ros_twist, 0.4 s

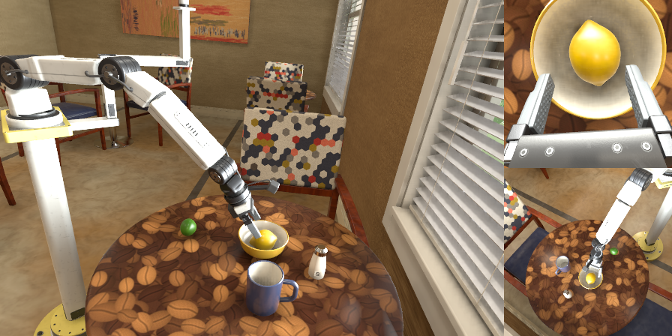R 653 420 826, 29 43 -86, 79 -61 -4, 68. Camera 1173 -41 1308, -70 58 -41, 61 79 7

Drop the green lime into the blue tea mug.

twist: {linear: {x: -0.124, y: -0.099, z: 0.047}, angular: {x: 0.02, y: 0.13, z: -0.56}}
gripper: {position: 0.068}
